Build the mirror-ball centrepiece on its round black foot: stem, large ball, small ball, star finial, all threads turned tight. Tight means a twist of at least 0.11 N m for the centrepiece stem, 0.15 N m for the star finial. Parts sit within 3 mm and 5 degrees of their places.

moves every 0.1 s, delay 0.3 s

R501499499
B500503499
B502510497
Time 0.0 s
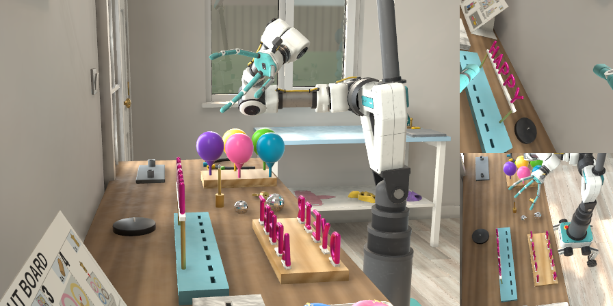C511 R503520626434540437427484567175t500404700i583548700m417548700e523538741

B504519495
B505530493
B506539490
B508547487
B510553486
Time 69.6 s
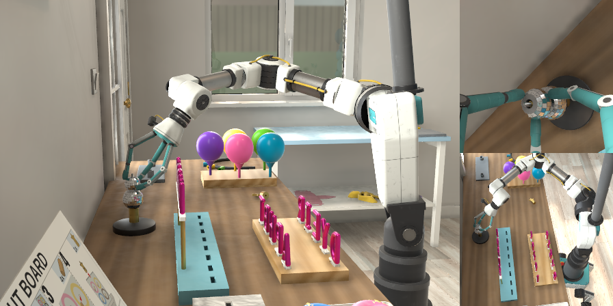C511 R435584615442578475571563531040t500474699i523513699m475513700e535512699

Rm497503500
hold
hold
R502490500e502494500
R504473502500501499500
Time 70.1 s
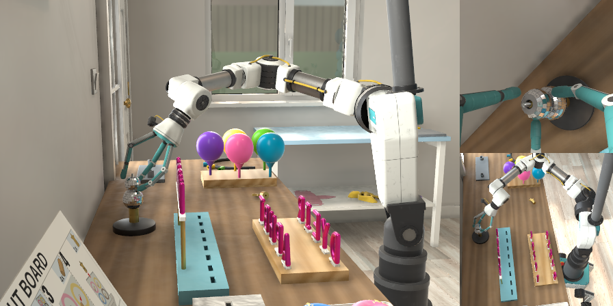C511 R435585615442578475571563531053t500467699i528516699m471516699e535512699

R515462511498505496500
R530461526495511491500
R545469540493517486500
R554477549492521483500
R558484551492522482500
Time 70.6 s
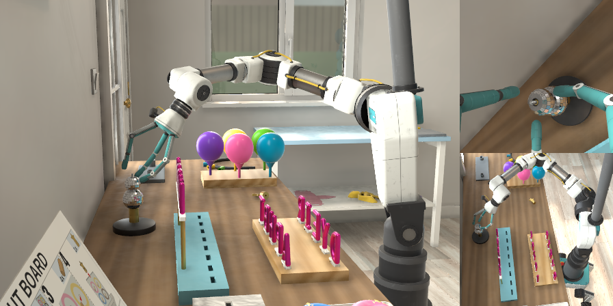C511 R437577617443579476574562528055t500466699i529517699m471517699e537509700

R560488552492523482500e544498534
R560493553493524482500e546500533
R560499553494525482500e546503531
R560505553495526483500
R559511552496526483500
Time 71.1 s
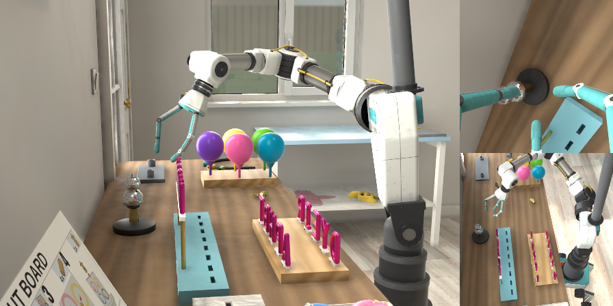C511 R459570638456588481589545497055t500466699i529517699m471517699e552505714

R559517552497525483500
R557521551498525484500
R556525550499525485500
R555528549500525485500
R555531549501525486500e545525517
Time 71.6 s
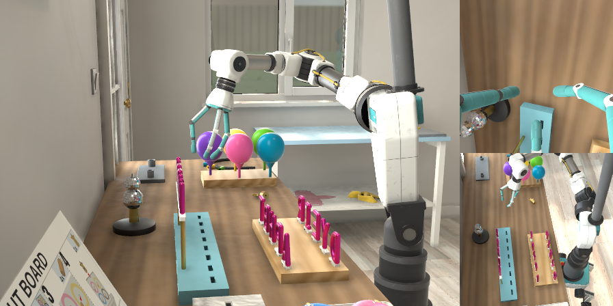C511 R484574661471595487590522462055t500466699i529517699m471517699e571508726

R554533548501525487500
R553535547502525487500
R552537546503524488500
R547534541503522489500
R539528534503518491500
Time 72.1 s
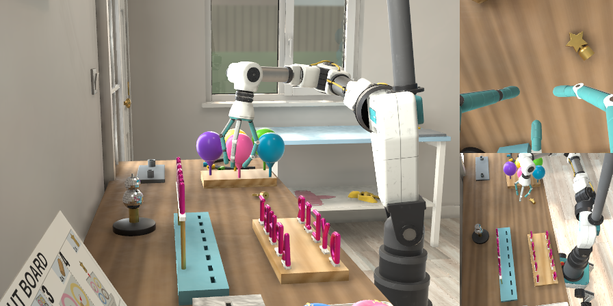C511 R508587682487599494573506432055t500466699i529517699m471517699e590519734

R528519523503513494500
R516510513502507496500
R507504505
hold
hold
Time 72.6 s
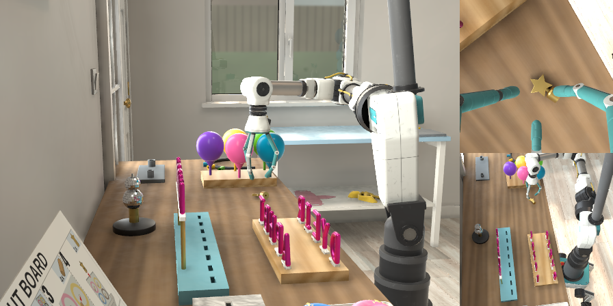C511 R525599698499600499553500415055t500466699i529517699m471517699e605529737

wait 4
R500498499
hold
hold
R500509498t500504500i496498500m504498500
R500520498
R501529499i496498500m504497500
R501531499t500499500i499499500m500499500
